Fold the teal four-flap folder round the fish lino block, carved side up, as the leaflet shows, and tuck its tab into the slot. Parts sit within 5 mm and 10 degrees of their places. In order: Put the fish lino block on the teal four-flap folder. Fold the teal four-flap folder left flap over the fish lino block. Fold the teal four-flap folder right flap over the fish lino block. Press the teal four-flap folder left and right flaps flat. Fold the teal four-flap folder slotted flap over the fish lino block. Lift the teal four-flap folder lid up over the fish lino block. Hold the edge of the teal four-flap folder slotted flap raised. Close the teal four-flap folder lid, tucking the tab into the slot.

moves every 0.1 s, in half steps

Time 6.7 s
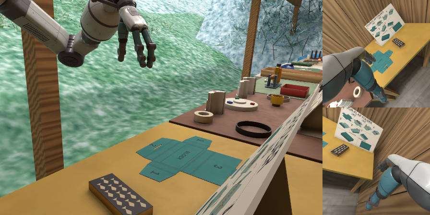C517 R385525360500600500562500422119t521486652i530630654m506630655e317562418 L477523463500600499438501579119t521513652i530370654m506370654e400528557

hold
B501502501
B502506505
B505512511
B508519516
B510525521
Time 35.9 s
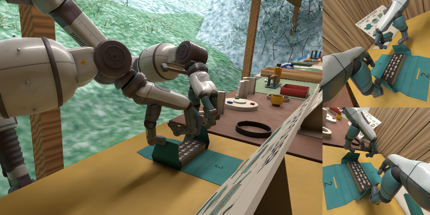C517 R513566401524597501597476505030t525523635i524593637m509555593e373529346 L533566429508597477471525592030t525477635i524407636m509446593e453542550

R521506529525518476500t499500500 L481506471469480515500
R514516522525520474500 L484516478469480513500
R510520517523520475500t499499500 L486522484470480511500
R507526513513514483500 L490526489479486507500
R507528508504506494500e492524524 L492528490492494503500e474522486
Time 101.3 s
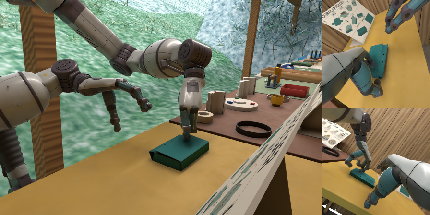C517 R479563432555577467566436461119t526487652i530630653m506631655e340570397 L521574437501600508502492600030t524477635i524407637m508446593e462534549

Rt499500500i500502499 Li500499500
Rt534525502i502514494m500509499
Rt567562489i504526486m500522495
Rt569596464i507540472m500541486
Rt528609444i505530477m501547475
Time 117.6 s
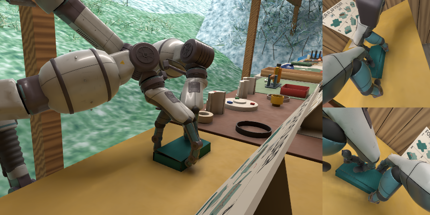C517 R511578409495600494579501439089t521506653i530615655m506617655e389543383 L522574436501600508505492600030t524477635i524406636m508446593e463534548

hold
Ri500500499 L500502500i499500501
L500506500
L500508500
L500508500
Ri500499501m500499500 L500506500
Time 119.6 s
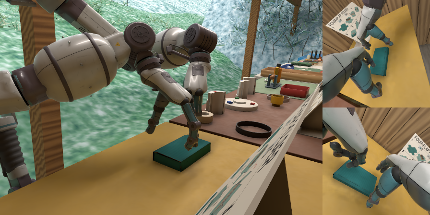C517 R507563408495600494579500439110t521493654i530623655m506624655e389541380 L525561442501600508505492600041t520484648i521399649m508446593e466529551

R416438496t501495499i500504499m500505500 L523424564t500502504i500498504
R405444496t500493498i500507498m500507499 L522432562t499503501
R406450498i500504499 L516450545t501502500
R416458498m500502500e467508474 L508478523t502499500
R440470498 Lt502498500
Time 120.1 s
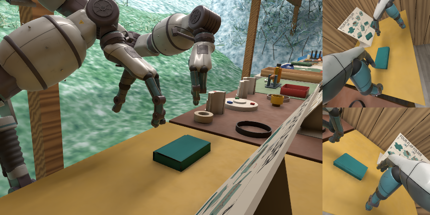C517 R485550407496600494579499439119t521486652i530630653m506630654e379545372 L529549453501600508505492600043t521486650i522398651m508446593e468521560

R470486498 Lt501499500
L502500499t498501500
hold
hold
hold
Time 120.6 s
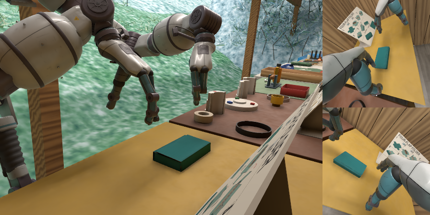C517 R483549407495600494579500439119t521486652i530630654m506630655e378545370 L529549453501600508505492600043t520486650i522398651m508446593e468521560

R500500500
hold
L499500498
Lt502501500
hold
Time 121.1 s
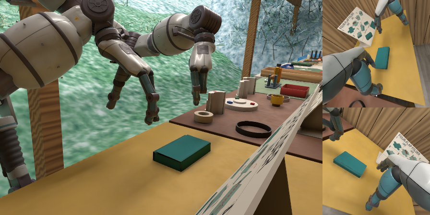C517 R483549407495600494579500439119t521486652i530630654m506630655e378545371 L529549453501600508505492600044t521486650i522398651m508446593e468521560

Lt500500501
Lt499500500
hold
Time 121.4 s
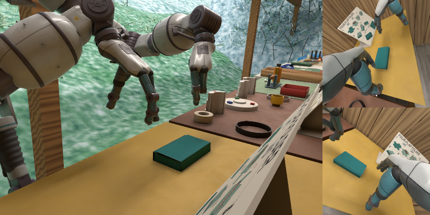C517 R483549407495600494579500439119t521486652i530630654m506630655e378545371 L529548453501600508505492600044t520486650i522398651m508446593e468521560

Lt499500500
hold
hold
hold
hold
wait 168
done
